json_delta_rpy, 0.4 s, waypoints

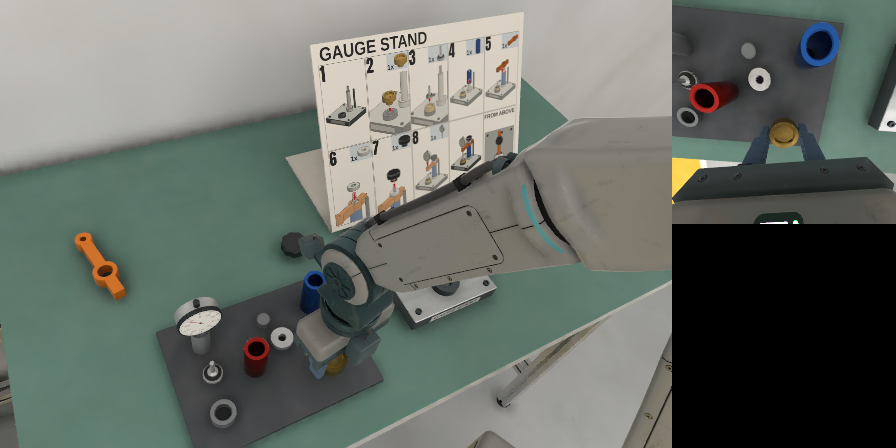R 380 -64 908, 0 0 -100, -28 -96 0, 39. Base. Camera 280 222 1537, 28 -58 -77, -80 -58 15

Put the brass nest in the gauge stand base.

{"arm": {"position": {"x": -35.3, "y": -131.4, "z": 48.8}, "rotation": {"roll": -0.4, "pitch": -0.1, "yaw": -0.1}, "grip": 0.00}}
